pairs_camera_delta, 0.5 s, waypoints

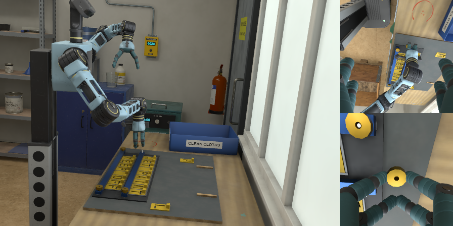R -159 166 1816, 1 97 23, -2 -23 97, 19, tips 19 -17 130, 19 18 131, -19 6 127, -19 -6 127. L -243 -264 1921, -4 99 -11, 99 5 11, 112, tips 19 66 131, 19 -66 131, -19 -66 131, -19 66 131. Base. Camera 652, 7 -97 -23

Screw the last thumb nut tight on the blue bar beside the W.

R: position x=+52 y=-5 z=-51 rotation rx=+0.1 ry=-1.5 rz=-0.3 grip=-15 thumb thumb_x=+0 thumb_y=+12 thumb_z=-4 index index_x=+0 index_y=-20 index_z=-8 middle middle_x=+0 middle_y=-7 middle_z=-3 ring ring_x=+0 ring_y=+7 ring_z=-3 | L: position x=+0 y=+0 z=+0 rotation rx=+0.1 ry=+0.0 rz=+0.0 | base forward=+0 left=+0 turn_left=+0.0
